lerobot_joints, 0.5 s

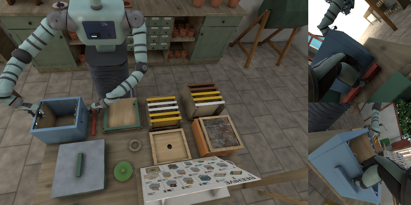R joints 37 56 -18 68 125 -92 -71, 541 -387 157, 30 0 -95, -1 100 0, 16, tips 13 26 104, 18 54 105, 3 55 105. L joints 48 12 -53 65 93 -47 -50, 474 -103 44, 13 -28 -95, 0 96 -28, 29, tips 12 -18 104, 18 -60 105, 3 -60 105. Torso joints 248. Base. Camera 1065 144 985, -55 16 -82, 16 98 8
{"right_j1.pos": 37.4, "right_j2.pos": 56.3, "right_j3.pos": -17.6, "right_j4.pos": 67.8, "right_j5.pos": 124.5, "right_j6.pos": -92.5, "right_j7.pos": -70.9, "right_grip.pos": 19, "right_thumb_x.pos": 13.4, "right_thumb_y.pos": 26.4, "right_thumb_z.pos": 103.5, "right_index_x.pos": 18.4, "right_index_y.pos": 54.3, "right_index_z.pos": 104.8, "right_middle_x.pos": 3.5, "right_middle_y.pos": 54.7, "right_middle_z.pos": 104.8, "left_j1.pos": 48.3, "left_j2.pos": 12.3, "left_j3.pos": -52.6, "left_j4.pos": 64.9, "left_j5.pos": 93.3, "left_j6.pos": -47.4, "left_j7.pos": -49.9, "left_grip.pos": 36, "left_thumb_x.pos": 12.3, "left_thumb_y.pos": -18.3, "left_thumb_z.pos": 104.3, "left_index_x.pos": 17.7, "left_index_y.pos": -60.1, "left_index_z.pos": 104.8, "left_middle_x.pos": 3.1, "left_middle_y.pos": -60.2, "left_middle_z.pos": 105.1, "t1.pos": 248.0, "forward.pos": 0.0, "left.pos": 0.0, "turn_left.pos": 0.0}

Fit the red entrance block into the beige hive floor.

{"right_j1.pos": 37.5, "right_j2.pos": 56.5, "right_j3.pos": -17.4, "right_j4.pos": 67.1, "right_j5.pos": 124.8, "right_j6.pos": -92.8, "right_j7.pos": -71.4, "right_grip.pos": 1, "right_thumb_x.pos": 17.7, "right_thumb_y.pos": 60.3, "right_thumb_z.pos": 84.3, "right_index_x.pos": 16.3, "right_index_y.pos": 27.5, "right_index_z.pos": 91.7, "right_middle_x.pos": 4.0, "right_middle_y.pos": 40.2, "right_middle_z.pos": 98.3, "left_j1.pos": 55.0, "left_j2.pos": 9.3, "left_j3.pos": -57.5, "left_j4.pos": 61.3, "left_j5.pos": 72.6, "left_j6.pos": -43.4, "left_j7.pos": -37.2, "left_grip.pos": 37, "left_thumb_x.pos": 12.4, "left_thumb_y.pos": -18.1, "left_thumb_z.pos": 104.3, "left_index_x.pos": 17.7, "left_index_y.pos": -60.2, "left_index_z.pos": 104.8, "left_middle_x.pos": 3.0, "left_middle_y.pos": -60.0, "left_middle_z.pos": 105.2, "t1.pos": 248.1, "forward.pos": 0.0, "left.pos": 0.0, "turn_left.pos": 0.0}
